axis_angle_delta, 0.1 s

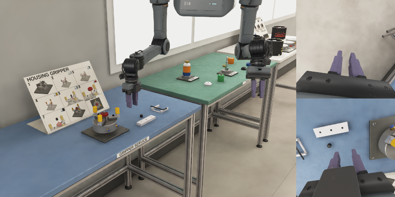R 377 -282 97, 1 0 -100, 94 -34 1, 34. L 427 331 238, 42 9 -90, 22 -98 0, 22. Base. Camera 1803 334 727, -88 -32 -36, -34 94 -1

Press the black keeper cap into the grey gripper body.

right position: -3.7 1.6 -3.1; rotation: -0.10 0.99 0.00 0.5
left position: 0.0 0.0 0.0; rotation: 0.37 0.80 0.47 0.1
